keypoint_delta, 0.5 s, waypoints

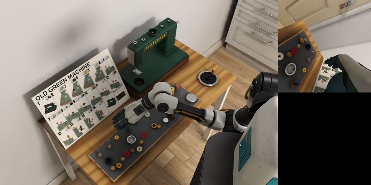R -46 1076 668, -40 86 32, -70 -5 -72, 96, tips 15 -12 123, 21 106 124, 4 106 125, -13 107 122, -28 104 102. Base. Camera 1222, 0 80 61, 100 0 0

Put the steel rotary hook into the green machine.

R500498482493503495523515469t500500500 B500500500
